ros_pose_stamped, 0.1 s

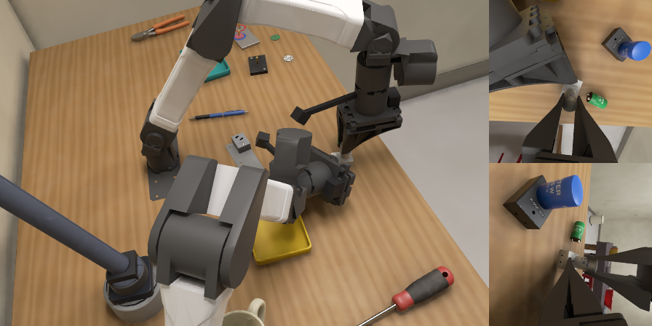R 395 183 25, 77 44 -47, 37 30 88, 0. L 419 184 51, -2 1 -100, 4 100 1, 20. Camera 206 -415 714, 2 68 -73, 97 -18 -14
right_pose: {position: {x: 0.3947, y: 0.1826, z: 0.0251}, orientation: {x: 0.402, y: 0.757, z: 0.435, w: 0.276}}
right_gripper: {position: 0.0000}
left_pose: {position: {x: 0.4194, y: 0.1838, z: 0.0510}, orientation: {x: -0.020, y: -1.000, z: -0.004, w: 0.010}}
left_gripper: {position: 0.0199}

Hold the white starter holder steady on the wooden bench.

left_pose: {position: {x: 0.4195, y: 0.1838, z: 0.0490}, orientation: {x: -0.020, y: -1.000, z: -0.004, w: 0.011}}
left_gripper: {position: 0.0172}
